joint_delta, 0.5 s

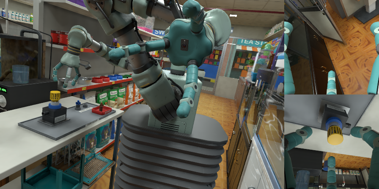R joints 104 14 -78 81 -132 125 141, 557 -25 218, 20 5 -98, 44 89 13, 80, tips 0 -48 147, 41 24 147, -42 24 147. L joints 139 14 25 144 47 127 112, 68 551 419, 37 87 -34, 92 -39 0, 142, tips 0 82 147, 71 -41 147, -71 -41 147. Torso joints 295. Base. Camera 49 831 433, 13 -96 -23, -98 -17 14

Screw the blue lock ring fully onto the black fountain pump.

R480619585830434466600501t500500500i501499500m500500500 L498501501499501501502500 B500500500
